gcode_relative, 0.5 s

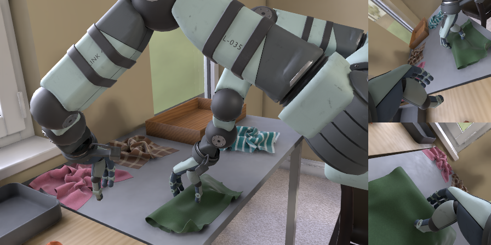R 452 44 769, -3 0 -100, 100 0 -3, 52, tips 13 9 105, 17 71 105, 4 75 105, -10 71 102. L 528 237 862, 0 1 -100, -45 89 1, 39, tips 13 -14 104, 18 -65 105, 3 -66 105, -11 -66 102. Base. Camera 13 657 1223, 55 -77 -33, -82 -57 -4

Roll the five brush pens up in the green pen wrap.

T1 G91 G1 X0.8 Y-0.2 Z3.1 A0.0 B0.5 C0.0 S48.2
T1 M100 (thumb) -0.8 -1.0 0.1
T1 M100 (index) 0.4 -0.8 -0.1
T1 M100 (middle) 0.0 -4.5 0.0
T1 M100 (ring) 0.0 0.2 0.0
T2 G91 G1 X0.0 Y0.0 Z0.0 A0.0 B0.0 C0.0 S39.7
